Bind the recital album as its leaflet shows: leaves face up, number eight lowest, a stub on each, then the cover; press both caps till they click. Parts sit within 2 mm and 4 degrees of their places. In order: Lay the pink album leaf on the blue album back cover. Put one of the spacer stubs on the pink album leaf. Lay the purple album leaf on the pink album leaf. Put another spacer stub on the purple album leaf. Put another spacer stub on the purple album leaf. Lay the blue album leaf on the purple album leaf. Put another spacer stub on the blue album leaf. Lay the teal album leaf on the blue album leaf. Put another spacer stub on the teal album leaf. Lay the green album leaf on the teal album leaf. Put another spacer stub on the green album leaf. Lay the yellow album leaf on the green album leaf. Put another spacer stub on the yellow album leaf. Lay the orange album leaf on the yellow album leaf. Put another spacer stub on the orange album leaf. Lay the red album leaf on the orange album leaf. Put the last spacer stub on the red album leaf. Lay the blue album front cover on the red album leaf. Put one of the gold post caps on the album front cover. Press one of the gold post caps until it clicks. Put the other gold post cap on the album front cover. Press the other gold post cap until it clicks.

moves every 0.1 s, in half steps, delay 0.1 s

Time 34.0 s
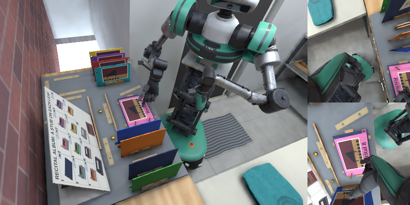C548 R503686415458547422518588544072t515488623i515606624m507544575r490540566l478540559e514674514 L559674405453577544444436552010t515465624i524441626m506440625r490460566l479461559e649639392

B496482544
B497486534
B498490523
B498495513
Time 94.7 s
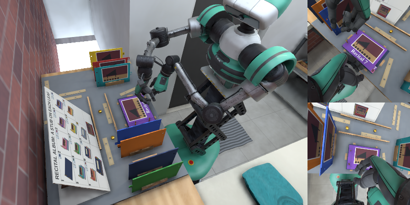C548 R513672409564576491424564511019t515528626i524569628m506554620r490540566l478539559e521632492 L516689448465581546507453588012t515467624i524440625m506440625r490460566l479461560e588665390

Rt501467497i493530496m501494462
Rt501479496i494517496m501500478
Ri495507497
Rm500501496
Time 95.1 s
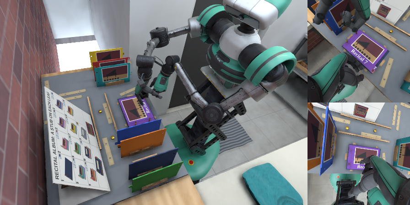C548 R513672409564577491424564511068t515490624i517604624m506543577r490540566l478539559e521632492 L516689448465581546507453588012t515467624i524440625m506440625r490460566l479461560e588665390

hold
hold
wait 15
R483488517493502504500
R462476533486504508500
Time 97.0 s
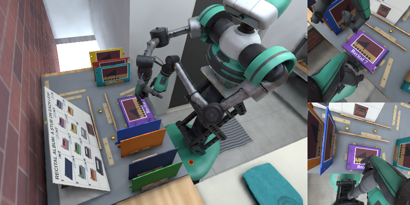C548 R513672409564577491424564511072t515488623i515606623m506544574r490540566l478539559e521632492 L516689448465581546507453588012t515467624i524440625m506440625r490460566l479461560e588665390

R442464552479506512500e494492578
R428458563474506516500
R418456570473508523500
R416460569474512528500
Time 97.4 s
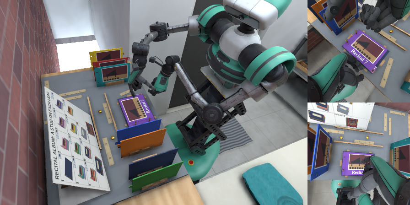C548 R501665418556580477419558505072t515488623i515606623m506544574r490540566l478539559e520630507 L516689448465581547507453588012t515467624i524440625m506440625r490460566l479461560e588665390

R415464567477514531500
R414468566481518535500
R412472565485522539500
R412476565486526541500
